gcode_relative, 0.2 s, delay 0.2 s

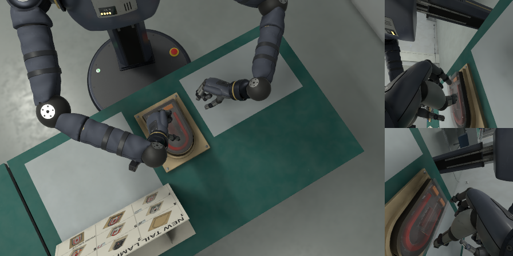R 449 66 104, -14 53 -84, -96 -27 -1, 64, tips 15 -8 124, 15 101 125, 7 43 74, -10 40 66, -21 39 60. L 404 198 113, 23 -57 -79, 86 50 -11, 12, tips 15 -28 125, 15 -67 126, 7 -43 74, -10 -40 66, -22 -39 59. Base. Camera 827 46 1426, -25 7 -97, 26 97 0

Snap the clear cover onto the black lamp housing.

T1 G91 G1 X-28.6 Y-21.3 Z20.4 A0.0 B0.2 C0.0 S63.9
T2 G91 G1 X0.0 Y0.0 Z0.0 A0.0 B0.0 C0.0 S11.9
